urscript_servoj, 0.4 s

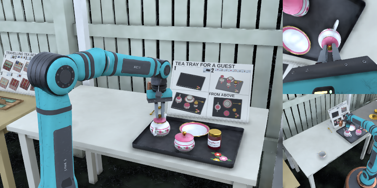R joints -13 0 107 0 72 -47, 632 128 107, 0 0 -100, -86 50 0, 15. Camera -222 -854 720, 57 74 -36, 78 -62 -4
servoj([-0.2202, 0.0022, 1.8742, 0.0026, 1.2631, -0.8256])
rq_move(219)

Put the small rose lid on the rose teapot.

servoj([-0.2200, 0.0045, 1.8813, 0.0023, 1.2546, -0.8258])
rq_move(171)
